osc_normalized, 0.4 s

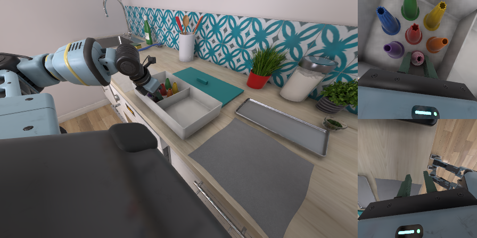R 371 -212 1058, 0 -1 -100, -93 -37 0, 32. L 411 472 921, 43 7 -90, 17 -99 1, 31. Base. Head 49 46. Camera 187 61 1245, 45 53 -72, 76 -65 0

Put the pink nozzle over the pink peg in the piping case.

[0.000, 0.000, 0.000, 0.000, 0.000, 0.000, 0.42, 0.004, 0.001, 0.002, 0.002, 0.004, 0.000, 0.17, 0.000, 0.000, 0.000, 0.000, 0.000]
